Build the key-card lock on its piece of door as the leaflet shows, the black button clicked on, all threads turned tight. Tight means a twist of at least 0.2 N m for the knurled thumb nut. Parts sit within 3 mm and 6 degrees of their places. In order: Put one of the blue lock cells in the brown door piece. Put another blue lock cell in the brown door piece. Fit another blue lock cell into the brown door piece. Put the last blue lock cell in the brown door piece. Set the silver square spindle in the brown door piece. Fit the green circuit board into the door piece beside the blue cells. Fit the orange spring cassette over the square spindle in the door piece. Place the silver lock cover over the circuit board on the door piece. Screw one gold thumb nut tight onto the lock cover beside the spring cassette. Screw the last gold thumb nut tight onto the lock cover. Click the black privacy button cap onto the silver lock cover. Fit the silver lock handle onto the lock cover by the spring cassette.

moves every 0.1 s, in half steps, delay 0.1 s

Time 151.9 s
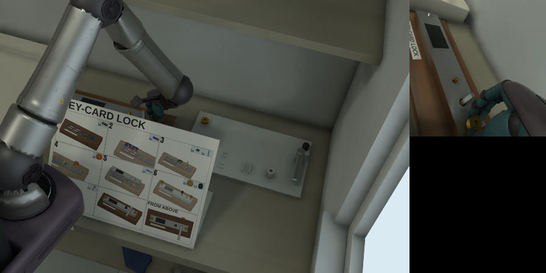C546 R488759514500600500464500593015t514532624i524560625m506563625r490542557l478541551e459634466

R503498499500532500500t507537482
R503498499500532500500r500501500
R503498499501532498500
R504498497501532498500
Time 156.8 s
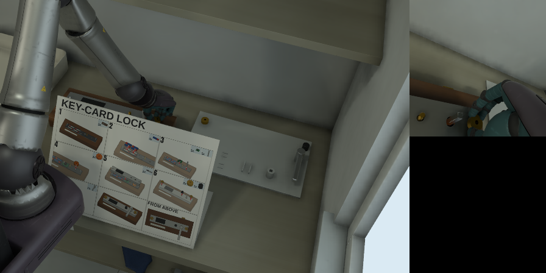C546 R487759515500600500562500579013t514533623i524559625m506564625r490543556l478541551e436630472

hold
hold
R502498496500508500500t510536482
R502498496500514500500
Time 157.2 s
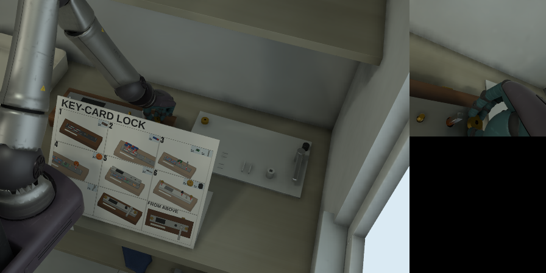C546 R487759515500600500563500578013t513533623i524559625m506564625r490543556l478541551e435630472

R502498496500520500500
R502498496499524502500
R502498496499526502500
R502498496500524500500
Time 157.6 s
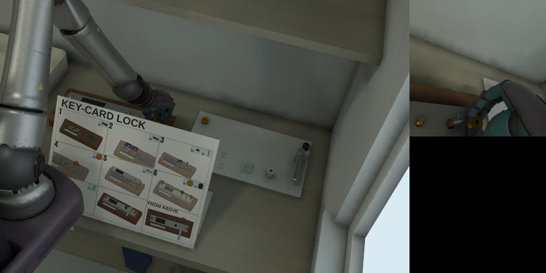C546 R487759515500600501569500573013t512533623i524559625m507564625r490543556l478541551e432631473

R502498496500518500500t512536482m498478489
hold
Rt507535482i497483493m500475487
Rt498530484i498485494m504479491
